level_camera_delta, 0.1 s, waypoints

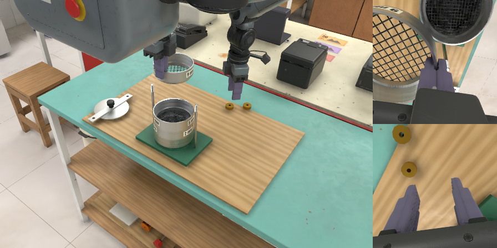R 173 667 970, 0 100 0, 14 0 -99, 46. L -71 555 903, 0 100 0, -60 0 -80, 4. Base. Camera 791, 1 64 77, 100 -1 0

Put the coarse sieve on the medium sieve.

R558528541501481499504 L506486431500499499496 B500500500
